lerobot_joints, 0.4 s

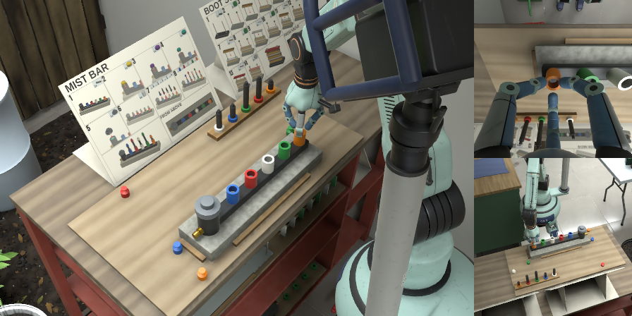R joints 25 17 117 5 40 -88, 374 -174 132, -1 0 -100, 50 87 0, 24, tips 0 -20 146, 17 10 146, -17 10 146. Torso joints 291. Base. Camera -176 682 1082, 46 -51 -73, -74 -67 0
{"j1.pos": 24.5, "j2.pos": 17.2, "j3.pos": 117.1, "j4.pos": 4.6, "j5.pos": 39.9, "j6.pos": -88.3, "grip.pos": 17, "thumb_x.pos": 0.0, "thumb_y.pos": -20.1, "thumb_z.pos": 146.0, "index_x.pos": 16.9, "index_y.pos": 10.3, "index_z.pos": 145.7, "middle_x.pos": -17.4, "middle_y.pos": 10.0, "middle_z.pos": 146.0, "t1.pos": 290.6, "forward.pos": 0.0, "left.pos": 0.0, "turn_left.pos": 0.0}

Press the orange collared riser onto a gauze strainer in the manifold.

{"j1.pos": 25.4, "j2.pos": 18.3, "j3.pos": 109.8, "j4.pos": 4.3, "j5.pos": 46.2, "j6.pos": -88.5, "grip.pos": 22, "thumb_x.pos": 0.0, "thumb_y.pos": -23.5, "thumb_z.pos": 146.0, "index_x.pos": 20.9, "index_y.pos": 12.2, "index_z.pos": 146.7, "middle_x.pos": -20.8, "middle_y.pos": 11.6, "middle_z.pos": 146.1, "t1.pos": 290.6, "forward.pos": -0.2, "left.pos": 0.2, "turn_left.pos": 0.0}
